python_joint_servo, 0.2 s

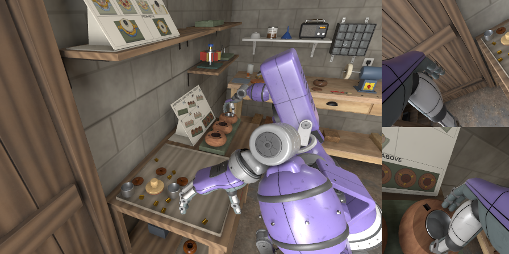R joints 83 104 -62 77 85 -49 29, 377 -713 943, 1 1 -100, 68 -73 0, 67, tips 15 6 125, 24 87 126, 7 89 125, -10 40 65. L joints 143 80 -52 114 97 -112 35, 369 350 1202, 0 0 -100, -100 0 0, 96, tips 15 12 123, 21 -106 124, 4 -106 125, -13 -107 122. Torso joints 360. Base. Camera 336 680 1592, 20 -85 -49, -98 -22 -2
right.servo_j([1.451, 1.819, -1.075, 1.347, 1.478, -0.862, 0.499])
right.gripper.move(0.067)
right.move_thumb(0.015, 0.006, 0.125)
right.move_index(0.024, 0.087, 0.126)
right.move_middle(0.007, 0.089, 0.125)
right.move_ring(-0.010, 0.040, 0.065)
left.servo_j([2.495, 1.390, -0.910, 1.998, 1.697, -1.952, 0.616])
left.gripper.move(0.096)
left.move_thumb(0.015, 0.012, 0.123)
left.move_index(0.021, -0.106, 0.124)
left.move_middle(0.004, -0.106, 0.125)
left.move_ring(-0.013, -0.107, 0.122)
torso.move(0.360)
base.move(0.000, 0.000, 0.000)

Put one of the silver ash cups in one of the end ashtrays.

right.servo_j([1.452, 1.818, -1.068, 1.345, 1.480, -0.871, 0.495])
right.move_thumb(0.015, 0.007, 0.125)
right.move_middle(0.007, 0.091, 0.126)
left.servo_j([2.495, 1.389, -0.910, 1.998, 1.697, -1.952, 0.616])
